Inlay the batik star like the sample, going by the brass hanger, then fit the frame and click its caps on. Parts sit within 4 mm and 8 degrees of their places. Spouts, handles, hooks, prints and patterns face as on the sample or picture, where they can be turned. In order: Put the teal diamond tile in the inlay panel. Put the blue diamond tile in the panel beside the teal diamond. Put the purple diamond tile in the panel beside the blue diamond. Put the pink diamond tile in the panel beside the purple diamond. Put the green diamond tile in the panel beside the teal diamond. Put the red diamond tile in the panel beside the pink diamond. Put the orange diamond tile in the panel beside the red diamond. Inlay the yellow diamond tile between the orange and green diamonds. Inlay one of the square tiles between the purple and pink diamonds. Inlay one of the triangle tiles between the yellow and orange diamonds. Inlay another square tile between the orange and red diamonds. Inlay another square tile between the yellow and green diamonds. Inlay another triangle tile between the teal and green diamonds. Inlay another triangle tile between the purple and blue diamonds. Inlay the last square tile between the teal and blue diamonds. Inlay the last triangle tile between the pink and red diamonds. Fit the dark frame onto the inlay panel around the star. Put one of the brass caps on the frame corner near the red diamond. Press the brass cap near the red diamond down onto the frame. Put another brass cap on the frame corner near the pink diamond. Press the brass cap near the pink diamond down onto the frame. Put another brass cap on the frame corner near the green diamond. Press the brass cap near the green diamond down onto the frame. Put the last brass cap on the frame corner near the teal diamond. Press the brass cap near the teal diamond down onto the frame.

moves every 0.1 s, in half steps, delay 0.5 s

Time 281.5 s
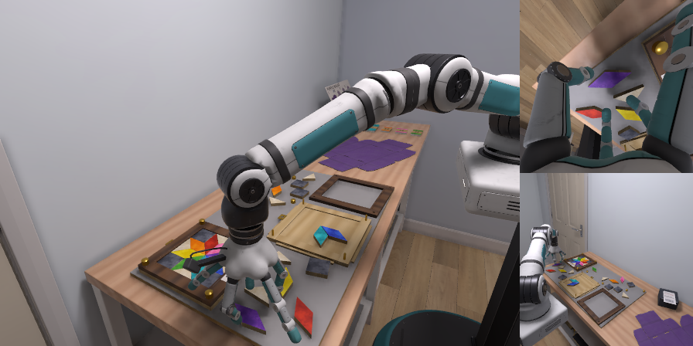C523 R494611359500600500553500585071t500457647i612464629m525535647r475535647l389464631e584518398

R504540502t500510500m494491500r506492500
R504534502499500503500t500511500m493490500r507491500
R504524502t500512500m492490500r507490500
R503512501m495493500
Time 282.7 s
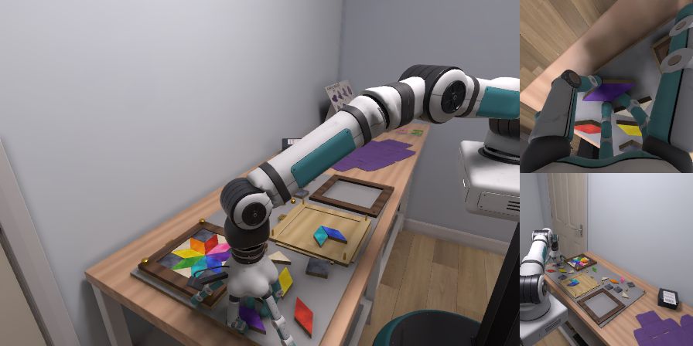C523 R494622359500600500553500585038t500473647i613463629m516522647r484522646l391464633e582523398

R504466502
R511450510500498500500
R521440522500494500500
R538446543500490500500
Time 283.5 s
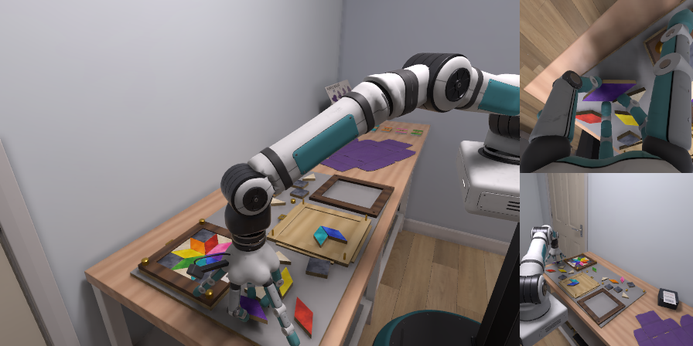C523 R495614360499600500552500586035t500475647i608465634m515522647r485520646l394466635e584518399

R583498597499478498500
R584498599502476499500
R585498598502476499500
R585498598502476499500
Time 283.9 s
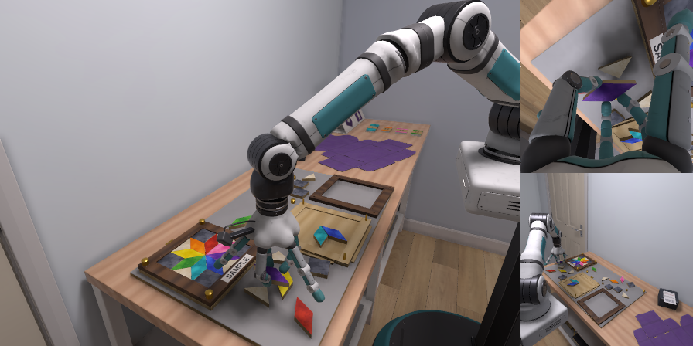C523 R507607375499600500540500592035t500475647i608465634m515522647r485520646l394466635e591497405

R583500597502476499500
R583504597502476499500
R582512595502476499500
R575520588499480498500
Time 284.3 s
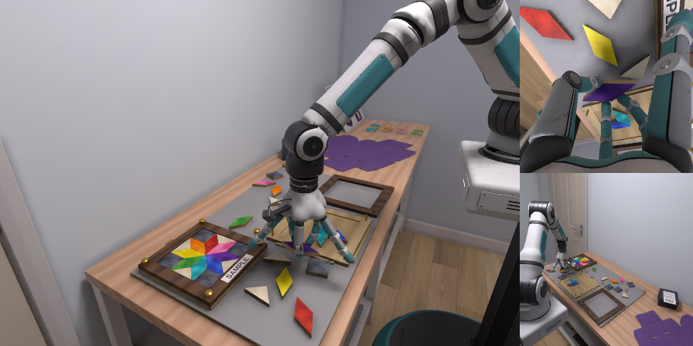C523 R525607397499600500523501597035t500475647i608465634m515522647r485520646l394466635e601481416

R565524575499482498500
R547522554502486499500
R529516532502492499500
R514508515
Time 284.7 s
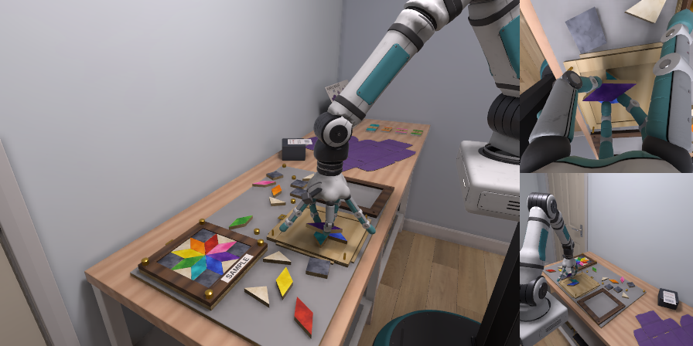C523 R543608418499600500505500600035t500475647i608465634m515522647r485520646l394466635e611471425

hold
hold
hold
R501508502
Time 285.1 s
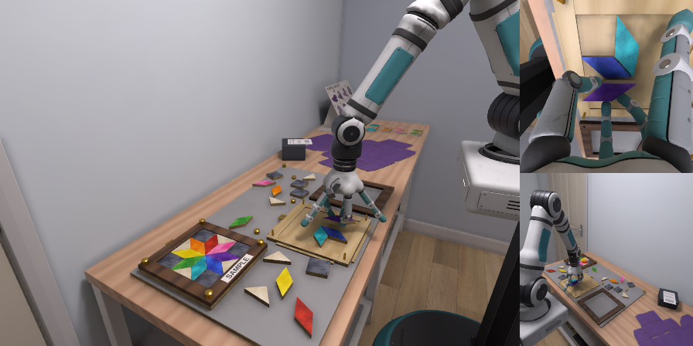C523 R555613433500600499493501600035t500475647i608465634m515522647r485520646l394466635e615468432

R501518502501502502500
R500518500
R499514498
R497508499
R497506499
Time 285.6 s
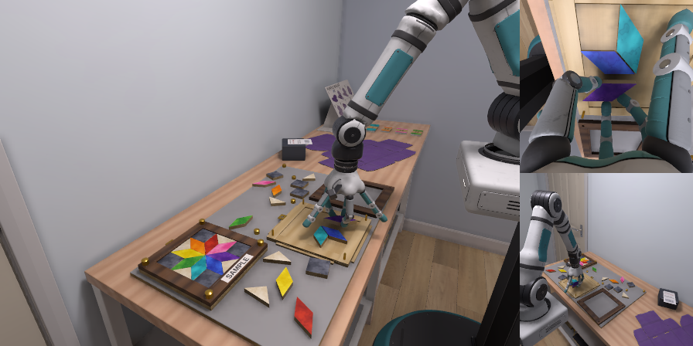C523 R556614434500600500492500600035t500475647i608465634m515522647r485520646l394466635e615468433

R500506500
R503506501
R503502501
hold
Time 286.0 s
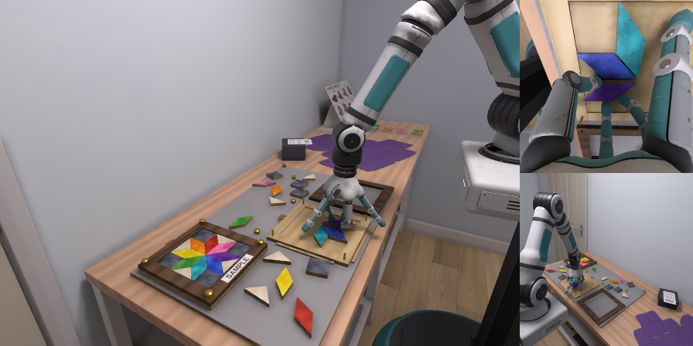C523 R555618434500600500493500600035t500475647i608465634m515522647r485520646l394466635e612470433

hold
Rt500501500i501500499m500498500l498499499
R503500501t500501500i501500500m500499500l499500500
Rt500499500m500501500
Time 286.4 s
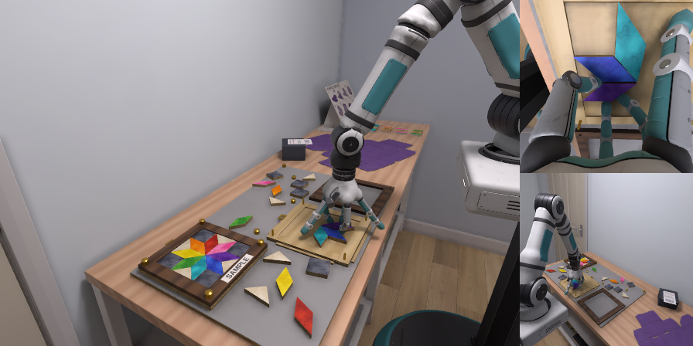C523 R555619433500600500493500600035t500475647i608465634m515522647r485520646l394466635e610471433

Rm500501500r499501500
R503498501t500498500i501500500m501501500r499502500
R501494502t500498500i498500502m501501500r498502500
R501484502t500495500i499500501m503504500r497504500
R503472501t500492499i502499498m505506499r495507500l496498497
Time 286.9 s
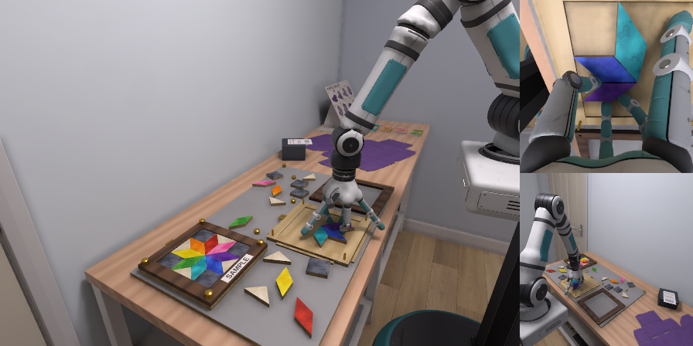C523 R555620433500600500493500600036t500474647i607466634m516522647r485520646l392465634e610471433

R503470501t500489499i504498496m506508499r494509500l495498496
R500474504t500488500i504498496m507509500r493510501
R489470521500496500500r494508500l496499496
R474464542500494500500i504499496m504505500l497499497
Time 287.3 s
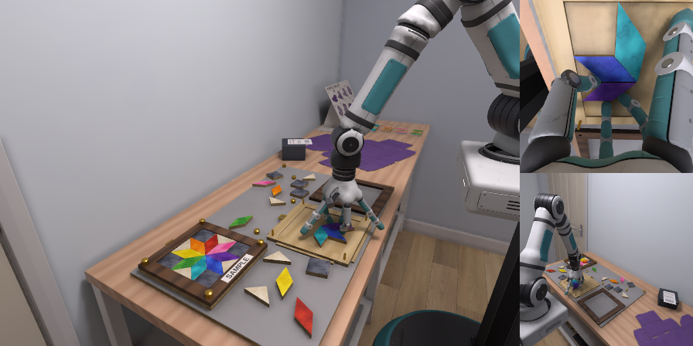C523 R555619434500600500493500600040t500472647i608465634m516523647r484522646l394466636e610471433

R458466570500492500500t500498500
R444474593500490500500
R435486608500488500500l496499496
R430496615500488500500
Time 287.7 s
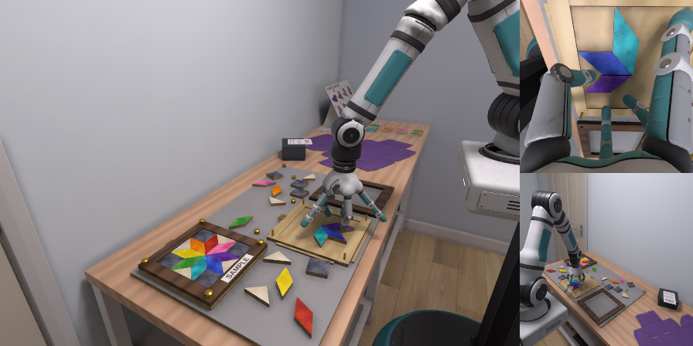C523 R554613434499600500492500600062t500460646i608465633m523532647r477531647l390464632e614468433

R429500618502488499500
R428498616503486501500
R428498616501486502500l498499498
R428498616501488502500
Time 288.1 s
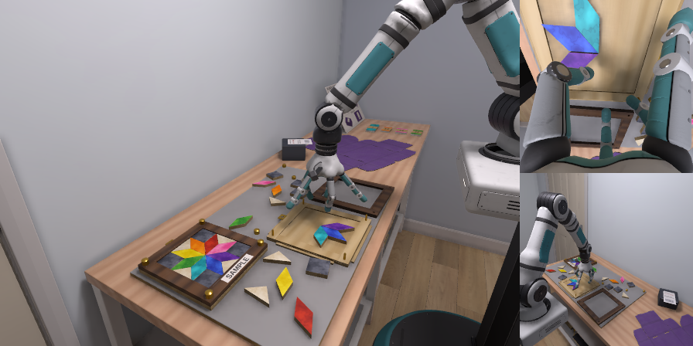C523 R543607451500600500485500599070t500457646i609465633m526535647r474535646l390464632e614469439

R428504616501488502500l497499497
R430508615501486502500
R437512604501488502500
R445514587501490502500
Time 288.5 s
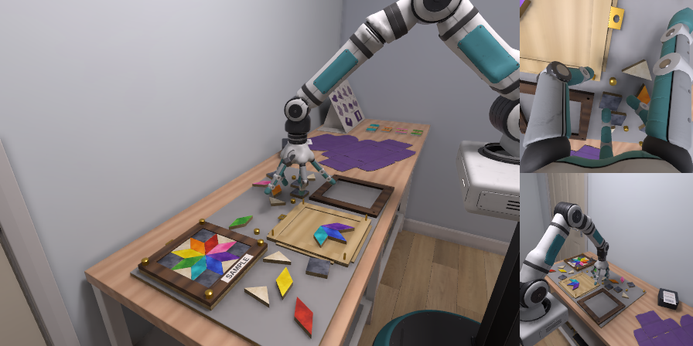C523 R527607477500600500475500597071t500457646i609465633m526535647r474535646l390464631e604479451

R462512561
R480508536501496502500
R490502515
hold
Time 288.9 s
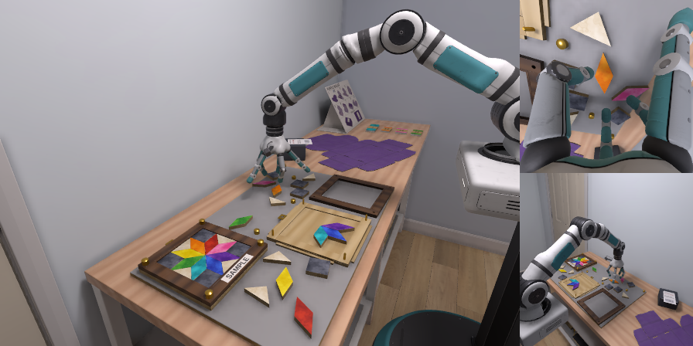C523 R511608502500600499466501594071t500457646i609465633m526535647r474535646l389464631e594495463

hold
hold
hold
hold
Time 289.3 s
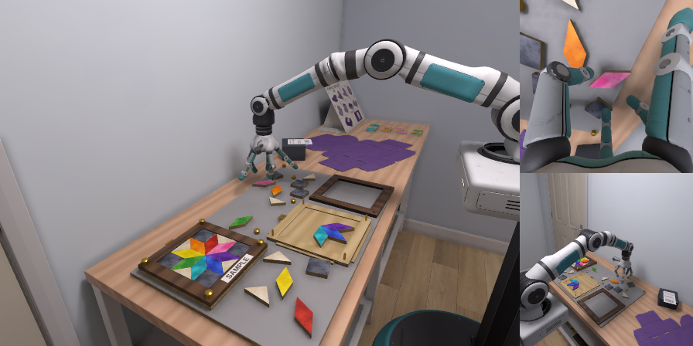C523 R503611514500600499461501592071t500457646i609465633m526535647r474535646l389464631e588511470

R503514501501500502500t500503500m498497500r502498500l498499498
R503532501t500507500m496494500r504495500
R504540500t500510500m494492500r506492500
R503536501t500511500m493491500r507491500
R503524501t500511500m493490500r507491500
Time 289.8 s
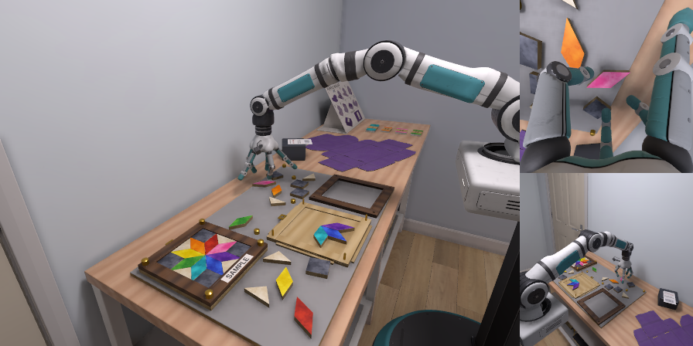C523 R503611514500600499461501592071t500457646i609465633m526535647r474535646l389464631e588512471

R504514500t500511500m493490500r507491500
Rt500502499m499498499r501499499l500500499
Rt500502499i502499498m499499499r501498499l501500501
Rt500502499m499498499r501499499
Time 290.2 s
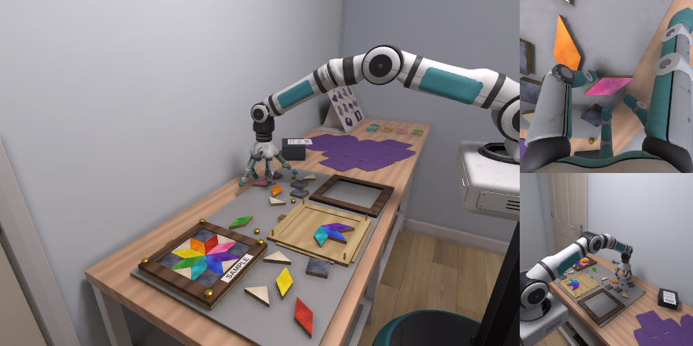C523 R503618514500600500461500592057t500465646i609465633m522530647r478530646l388464630e587515471

Rr501498500l501500500
Ri502500499
hold
Rl502501502
